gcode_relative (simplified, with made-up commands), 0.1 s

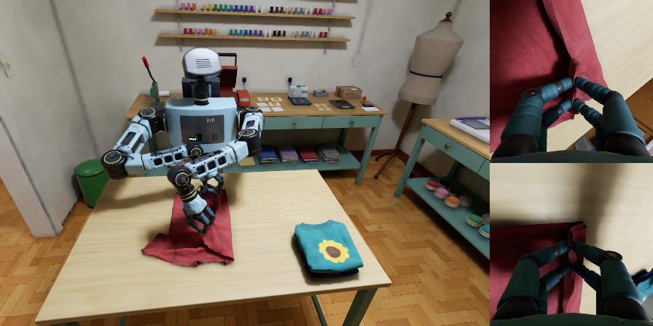R 280 53 46, 6 41 -91, 1 91 41, 0, tips 19 -9 128, 19 6 129, -19 8 130, -19 -7 129. L 536 -4 75, 15 34 -93, 47 80 38, 0, tips 19 10 130, 19 -5 129, -19 -7 129, -19 8 130. Base. Camera 1242 20 788, -84 14 -53, 14 99 4

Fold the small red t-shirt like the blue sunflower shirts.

T1 G91 G1 X-0.3 Y-2.7 Z-3.4 A0.4 B0.2 C-0.1 S0.0
T2 G91 G1 X-0.2 Y-6.0 Z-6.2 A0.9 B0.0 C-1.4 S0.0
